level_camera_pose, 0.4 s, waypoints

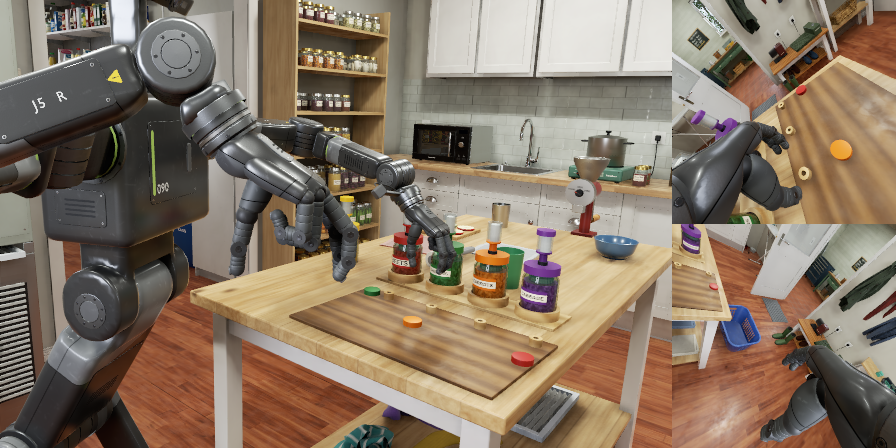R -44 164 545, 0 100 0, 100 0 0, 91, tips 15 -6 124, 24 100 125, 6 100 125, -10 41 66, -21 39 60. L 220 356 1213, 0 100 0, -80 0 60, 56, tips 15 -11 125, 24 -82 125, 7 -82 125, -10 -40 65, -21 -39 60. Base. Camera 480, 1 21 98, 100 -3 0
R489541386500600500600500500091t500500500i500500500m500500500r500500500l500500500 L555589553500600500420500560056t500500500i500500500m500500500r500500500l500500500 B500500500

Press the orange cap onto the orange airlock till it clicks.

Rm500501500 L547603536500600500434500575056m500501500r500500501
